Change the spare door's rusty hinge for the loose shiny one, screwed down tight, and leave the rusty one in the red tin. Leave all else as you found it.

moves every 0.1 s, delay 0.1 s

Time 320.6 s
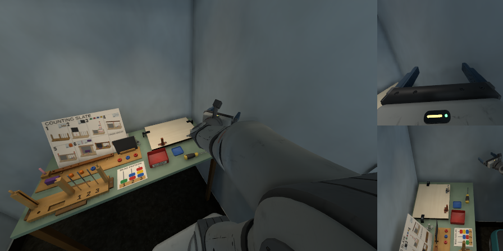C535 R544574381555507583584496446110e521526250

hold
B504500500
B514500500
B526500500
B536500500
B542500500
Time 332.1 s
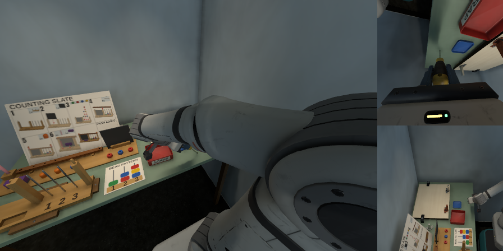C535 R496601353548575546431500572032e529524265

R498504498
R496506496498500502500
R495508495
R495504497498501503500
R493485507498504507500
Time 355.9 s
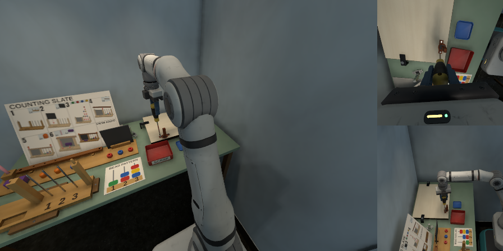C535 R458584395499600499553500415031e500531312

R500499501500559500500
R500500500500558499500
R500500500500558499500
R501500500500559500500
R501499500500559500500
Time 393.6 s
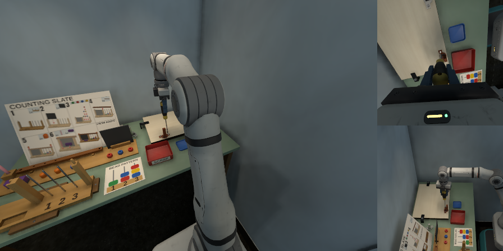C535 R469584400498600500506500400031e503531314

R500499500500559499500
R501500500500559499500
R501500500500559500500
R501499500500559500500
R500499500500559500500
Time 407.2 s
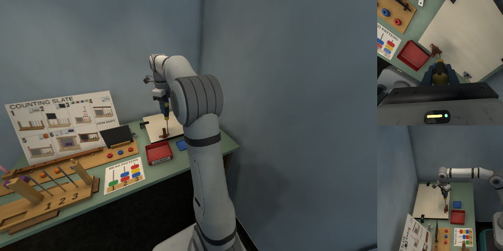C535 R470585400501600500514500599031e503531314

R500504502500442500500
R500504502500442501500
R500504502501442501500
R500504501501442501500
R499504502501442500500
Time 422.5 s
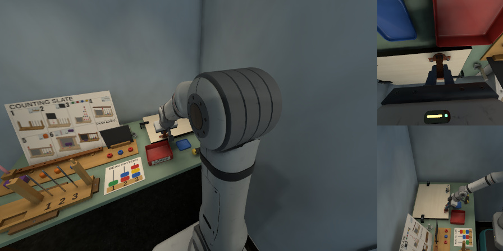C535 R465615396475581553409500458016e512524289

R500494500
R500494500
R500494500
R500493500
R500494500
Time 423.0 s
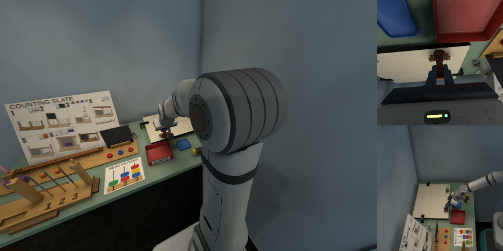C535 R465612396475581553409500458016e513523288

hold
hold
hold
R500488487500501500500
R499479473
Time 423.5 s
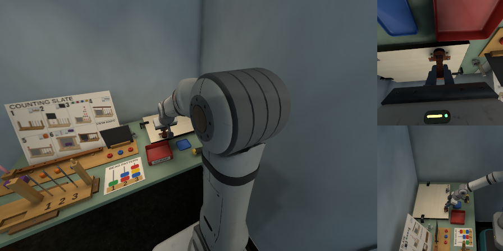C535 R465610394476581553409500458016e514523285

R497483456501502500500
R496499447500502500500
R496508445500502500500
R497511451
R497509470499501500500
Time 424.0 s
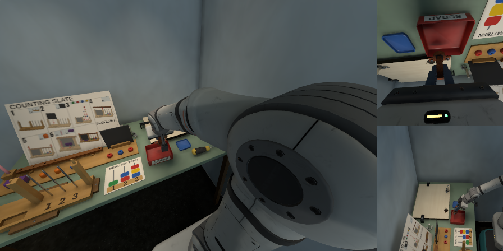C535 R463608369477581555408501461016e524523267

hold
hold
hold
R499508500
R498516500
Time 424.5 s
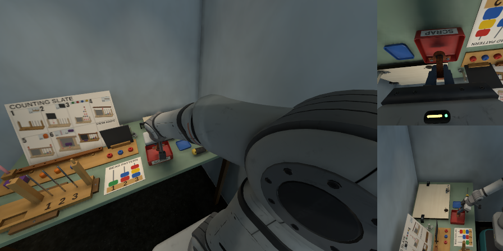C535 R462610366477581554408500461016e525523266

R498518501
R499516501
R499513500
R499511500
R500507500
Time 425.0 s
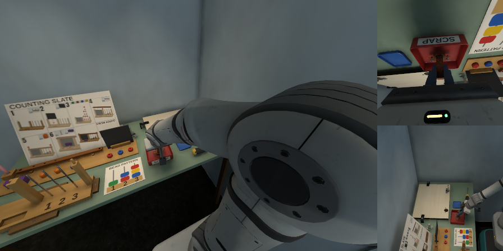C535 R461618366477581554408500461016e522523271

R500505500
hold
hold
R500502500500500500531
hold
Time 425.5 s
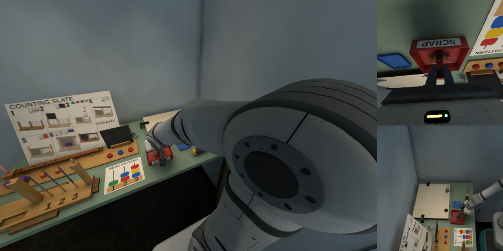C535 R461619367477581554408500461016e521523271

hold
hold
hold
hold
R500498499
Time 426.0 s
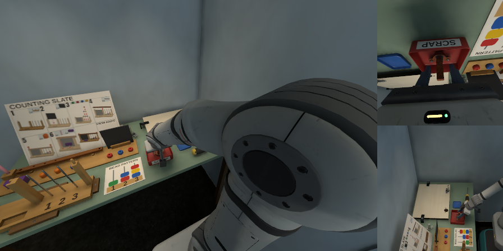C535 R461620366477581554408500461047e521523271

R503490493
R506480487499500501500
R507471485496503502500
R504466488492507504500
R498461495485513507500
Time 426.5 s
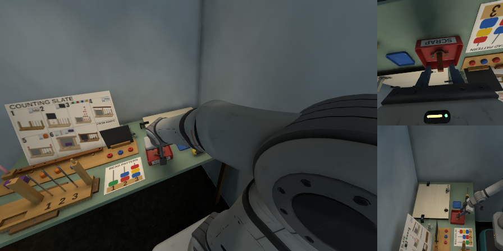C535 R463609361477583551406495466047e528524262

R491459503478519509500
R477472519476520509500
R464489533477520507500
R457500542479520505500
R455503544480519504500
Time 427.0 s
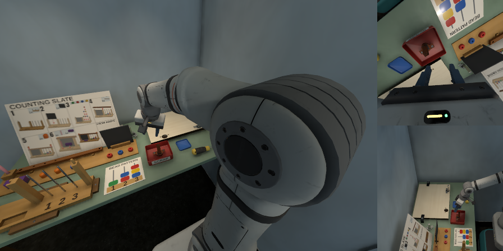C535 R450597372478595524403476506047e514523282

R455503543480519504500
R455503544480519502500
R455503544481520501500
R456503543481519500500
R460503538483517499500
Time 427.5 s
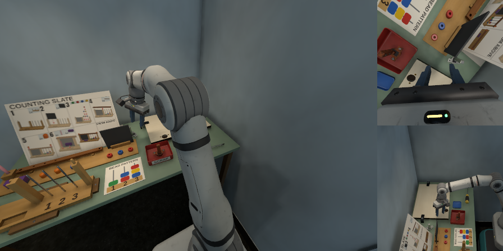C535 R430598393478598499412481544047e495532311

R464503534485515498500
R470509526487514498500
R478525516489512498500
R486532506491510498500
R493520501
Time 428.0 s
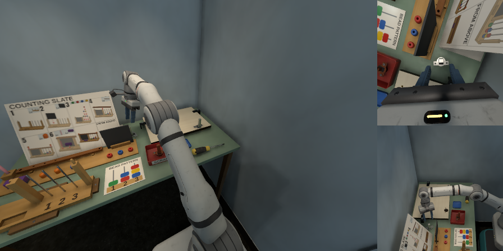C535 R415606407479596480426498567047e477557339

hold
hold
hold
R498509498
R497518495
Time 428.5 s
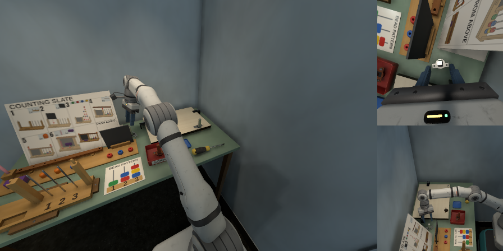C535 R413610407478595478428500570047e475560341

R496522495
R496520495
R496517496
R496514496
R498509498
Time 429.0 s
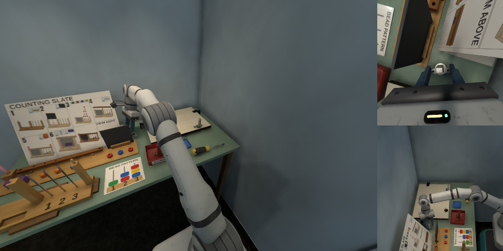C535 R411620404478595478428500570047e475559339

hold
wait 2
R500499500500500500494
hold
hold
R501500500500500500494
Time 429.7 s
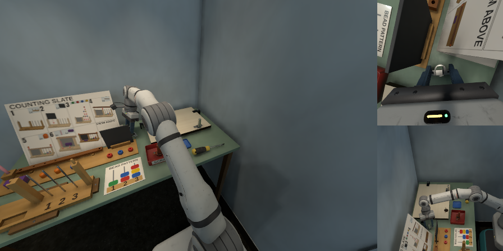C535 R411621404478595478428500570041e475559339

hold
R500499500500500500494
hold
R500500499500500500494
hold
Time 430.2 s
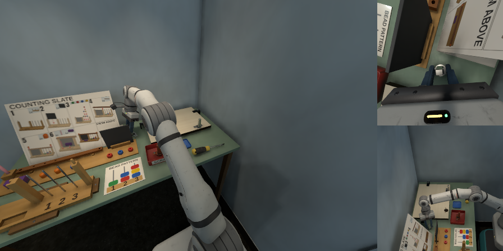C535 R411621404478595478428500570024e475559339

R500500500500500500494
hold
R500500500500500500494
hold
R500499500500500500494
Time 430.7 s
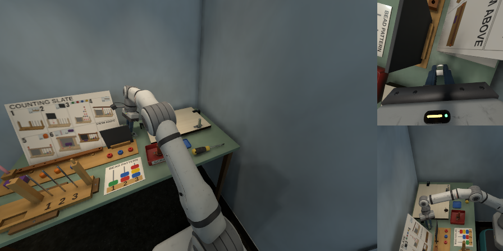C535 R411621404479595478428500570016e475559339

R500496500
R500489500500499500500
R504478499501492500500
R511466499503480499500
R527468498503471499500
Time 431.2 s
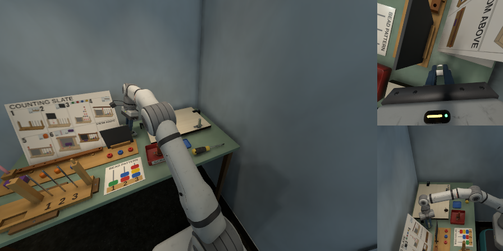C535 R412615404481595477423499563016e475559339

R547483496502465498500
R562496496501463498500
R566500495500462499500
R567500495499462499500
R568500495498462499500
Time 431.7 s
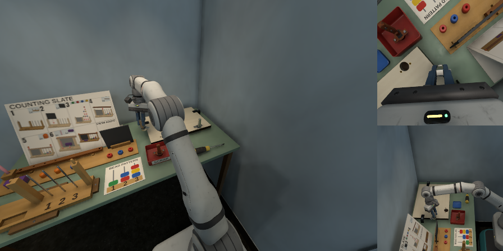C535 R435608402497596474401499511016e483551336

R560504496497466499500
R546509497497474499500
R528510498497483499500
R513506499
hold
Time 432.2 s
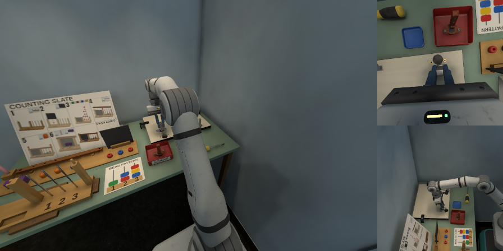C535 R463611400512595472409499458016e493544332

hold
hold
R500500498
R502500496
R503499495
